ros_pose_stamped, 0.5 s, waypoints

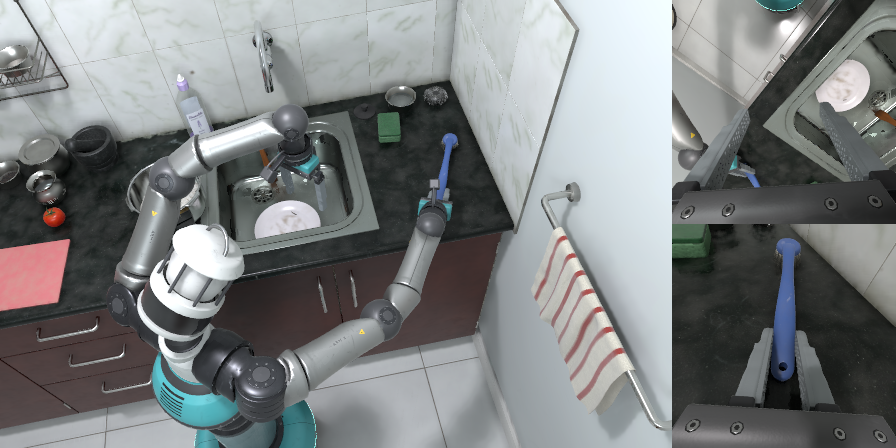R 745 -175 173, 82 30 -48, 34 -94 0, 24. L 401 -12 419, 0 0 -100, 0 100 0, 80. Camera -148 -586 1394, 43 39 -81, 57 -81 -9
right_pose: {position: {x: 0.7449, y: -0.1751, z: 0.1732}, orientation: {x: -0.848, y: -0.150, z: -0.501, w: 0.089}}
right_gripper: {position: 0.0239}
left_pose: {position: {x: 0.4005, y: -0.0122, z: 0.4187}, orientation: {x: -0.002, y: 1.000, z: -0.001, w: 0.000}}
left_gripper: {position: 0.0800}

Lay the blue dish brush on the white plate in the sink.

right_pose: {position: {x: 0.7117, y: -0.1645, z: 0.2004}, orientation: {x: -0.840, y: -0.192, z: -0.494, w: 0.114}}
right_gripper: {position: 0.0000}
left_pose: {position: {x: 0.4009, y: -0.0123, z: 0.4184}, orientation: {x: -0.001, y: 1.000, z: -0.001, w: 0.000}}
